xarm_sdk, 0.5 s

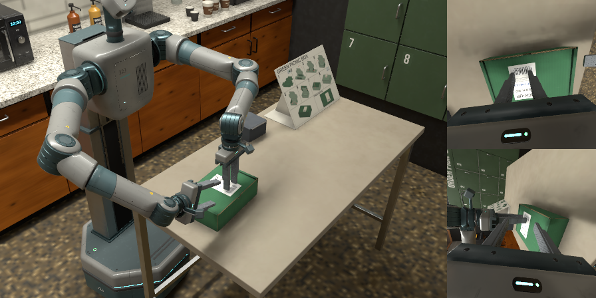R 660 -213 159, 4 93 -37, -2 -37 -93, 70. L 640 -74 98, 0 0 -100, -4 -100 0, 36. Base. Camera 1327 -1172 1155, -45 69 -57, 83 55 1
right.set_servo_cartesian([660.5, -212.5, 158.9, -111.7, 0.1, -2.2])
right.set_gripper_position(463)
left.set_servo_cartesian([639.9, -74.0, 98.1, -179.9, 0.1, -2.1])
left.set_gripper_position(242)
base.move(0.0, 0.0, 0.0)

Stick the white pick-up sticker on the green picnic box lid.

right.set_servo_cartesian([659.6, -211.7, 160.0, -111.7, 0.1, -2.2])
left.set_servo_cartesian([625.3, 23.4, 163.3, -179.8, -0.1, -2.1])
left.set_gripper_position(348)
base.move(0.1, 0.1, 0.0)
